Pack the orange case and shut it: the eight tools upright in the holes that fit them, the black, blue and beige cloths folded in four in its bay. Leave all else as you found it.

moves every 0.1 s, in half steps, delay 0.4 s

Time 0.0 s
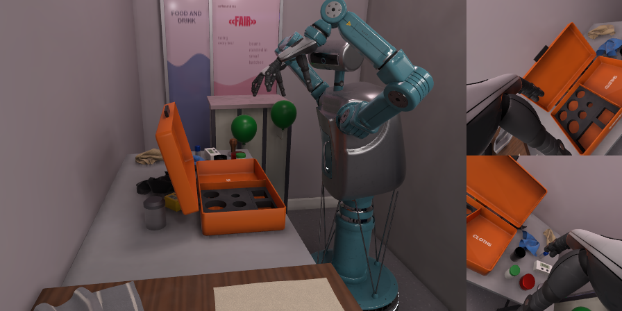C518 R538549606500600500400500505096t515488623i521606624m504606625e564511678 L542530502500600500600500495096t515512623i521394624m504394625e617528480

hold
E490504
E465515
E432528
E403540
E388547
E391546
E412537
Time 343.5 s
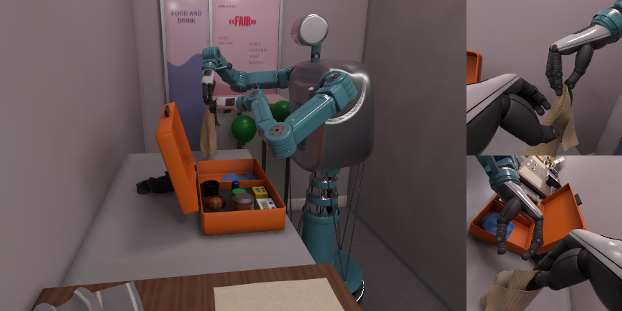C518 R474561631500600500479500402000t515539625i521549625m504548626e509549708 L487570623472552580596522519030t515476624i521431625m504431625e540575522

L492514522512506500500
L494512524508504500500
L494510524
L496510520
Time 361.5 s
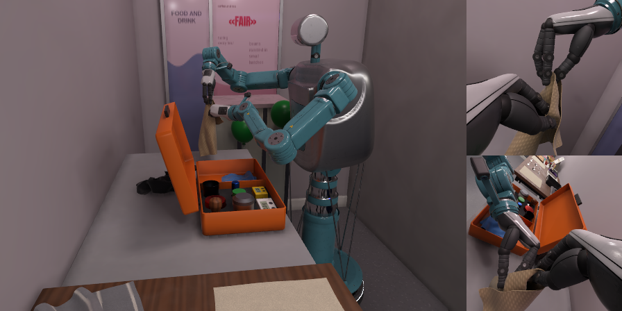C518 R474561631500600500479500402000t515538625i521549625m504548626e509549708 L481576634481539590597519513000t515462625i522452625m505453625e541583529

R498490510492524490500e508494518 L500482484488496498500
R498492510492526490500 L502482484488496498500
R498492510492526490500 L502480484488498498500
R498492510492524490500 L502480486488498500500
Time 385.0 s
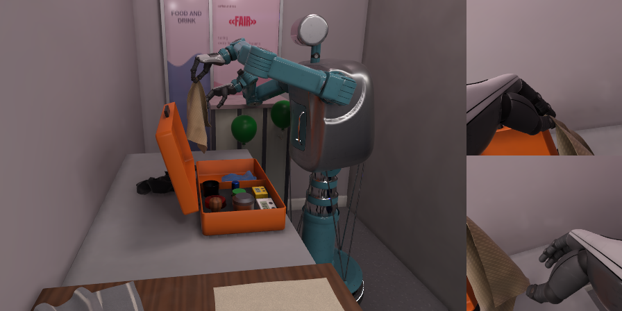C518 R478567641465564432411500545044t515517624i521577625m504576625e528571726 L462535608448585500573544553000t515462625i522451625m505454625e524515551

hold
hold
hold
hold
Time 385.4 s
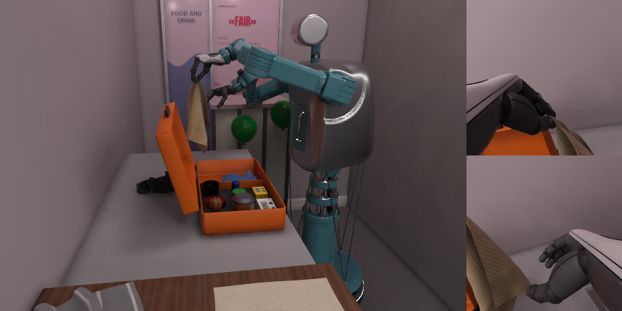C518 R478567641465564432411500545044t515517624i521577625m504576625e528571726 L462535608448585500573544553000t515462625i522451625m505454625e524515551

hold
hold
hold
hold
hold
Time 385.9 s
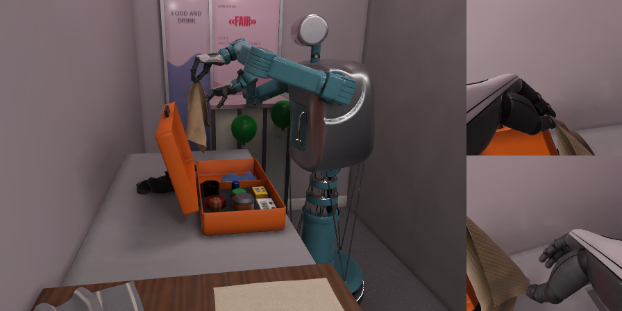C518 R478567641465564432411500545044t515517624i521577625m504576625e528571726 L462535608448585500573544553000t515462625i522451625m505454625e524515551

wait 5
R500502500 L500502500
Re506492506 Le500496502
R500502500e512486506 Le502492502
Re516484506 L500500500e504488500
R500502500e520484506 Le504486500
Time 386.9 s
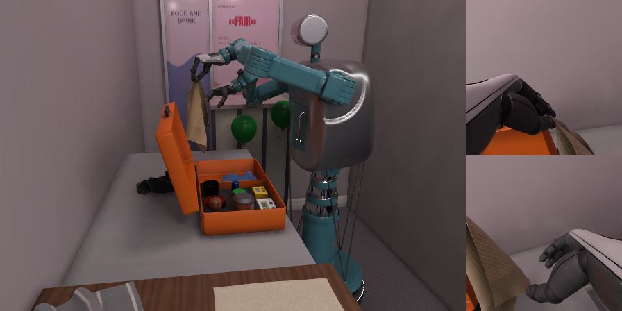C518 R478567641465564432411500545044t515517624i521577625m504576625e528571726 L462535608448585500573544553000t515462625i522451625m505454625e524515551

Re522480506 Le504484500
Re524476506 L500502500e504482502
Re526474506 Le506482502
Re526472506 Le506480502
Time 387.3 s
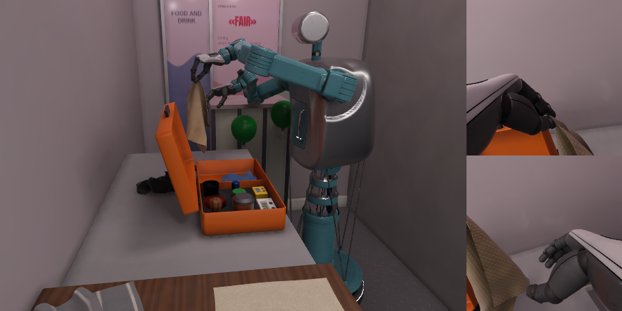C518 R478567641465564432411500545044t515517624i521577625m504576625e530568727 L462535608448585500572544553000t515462625i522451625m505454625e524514551

Re524472504 Le506478502
Re522474504 L500500500e506480502
Re522474502 Le504480502
Re518476502 Le504482504
